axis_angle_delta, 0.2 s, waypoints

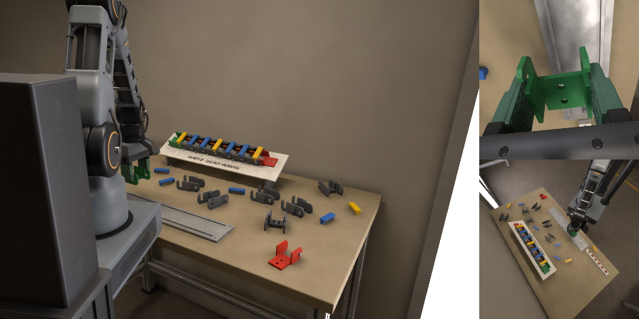R 379 50 95, 0 -1 -100, -93 36 -1, 55. Base. Camera -558 -397 489, 94 13 -33, 15 -99 3

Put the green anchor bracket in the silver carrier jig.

position: 1.0 10.4 -0.7; rotation: 0.22 0.05 0.97 3.6; gripper: 4.6
base: 0.0 0.0 0.0
